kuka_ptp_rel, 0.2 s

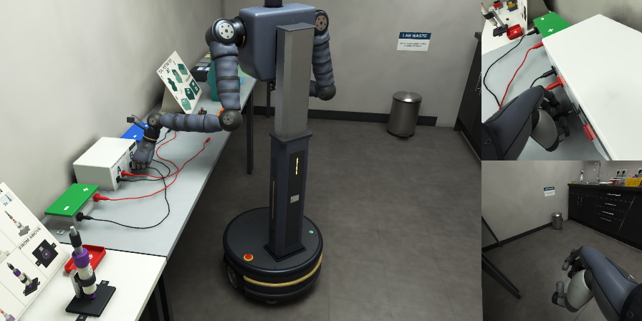R joints -8 16 -23 113 -40 -92 132, 436 -294 105, 61 -8 -79, -12 -99 1, 13, tips 17 27 106, 17 67 107, 6 43 74, -10 40 66, -22 39 59. L joints -29 5 55 103 2 -71 98, 126 613 24, 40 9 -91, 70 -67 24, 1, tips 18 -35 106, 19 -56 108, 7 -46 62, -10 -44 56, -22 -42 51. Torso joints 817. Base. Camera -1360 916 885, 76 -41 -50, -48 -88 -2

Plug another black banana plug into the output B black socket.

R: PTP_REL {A1 -0.18, A2 0.14, A3 0.13, A4 0.16, A5 0.13, A6 0.12, A7 0.06}
R: GRIP(12.8)
L: PTP_REL {A1 -0.15, A2 -0.19, A3 0.04, A4 0.33, A5 0.01, A6 -0.01, A7 0.01}
L: GRIP(0.4)
L: SET_thumb({thumb_x 1.4, thumb_y -5.0, thumb_z -4.0})
L: SET_index({index_x 1.2, index_y 5.1, index_z -4.2})
